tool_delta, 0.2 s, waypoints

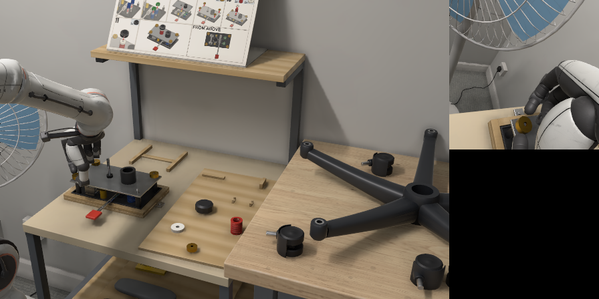R -398 729 1309, -3 100 3, -47 -4 88, 20, tips 24 37 154, 24 96 156, 9 62 105, -14 58 93, -31 57 83. Base. Camera 785, 0 44 90, 100 -1 0

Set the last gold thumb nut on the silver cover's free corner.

R500500499500500500501t500500500i500500500m500500500r500499501l502498502 B500500500
